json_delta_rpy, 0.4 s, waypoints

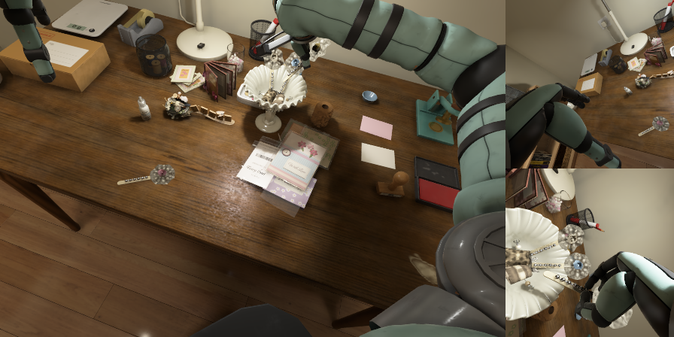R 561 -406 200, -18 -40 -90, 91 -40 0, 1, tips 15 28 90, 16 46 92, 5 37 56. L 475 22 381, 0 0 -100, -100 0 0, 81, tips 13 10 103, 18 -89 104, 3 -90 105. Camera 161 -38 550, 46 -32 -83, -45 -89 9

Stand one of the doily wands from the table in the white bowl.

{"right": {"position": {"x": -1.1, "y": -28.6, "z": -12.0}, "rotation": {"roll": -4.3, "pitch": 1.9, "yaw": -0.8}, "grip": 0.00, "thumb": {"thumb_x": 0.3, "thumb_y": 3.3, "thumb_z": -1.4}, "index": {"index_x": 0.5, "index_y": -4.0, "index_z": -2.1}, "middle": {"middle_x": 0.0, "middle_y": 0.1, "middle_z": 0.0}}, "left": {"position": {"x": -0.3, "y": -0.1, "z": -0.3}}}
